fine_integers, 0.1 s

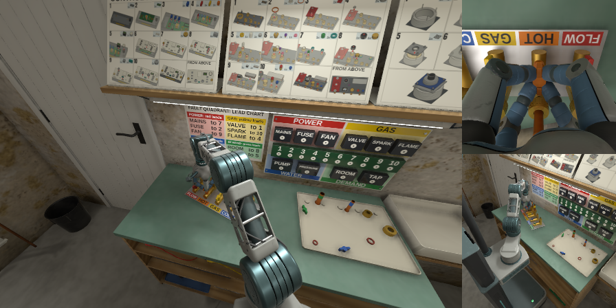R 554 413 91, 0 0 -100, 91 42 -1, 12, tips 0 -15 156, 16 0 157, 0 16 157, -15 0 158. Base. Camera 26 180 735, 78 15 -61, 19 -98 0
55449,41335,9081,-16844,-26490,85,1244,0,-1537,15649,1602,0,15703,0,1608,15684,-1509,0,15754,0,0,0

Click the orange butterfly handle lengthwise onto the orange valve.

55458,41228,8319,-16861,-26491,-27,30,0,-306,14979,-472,0,14509,0,-405,14502,744,0,14391,2,1,-3
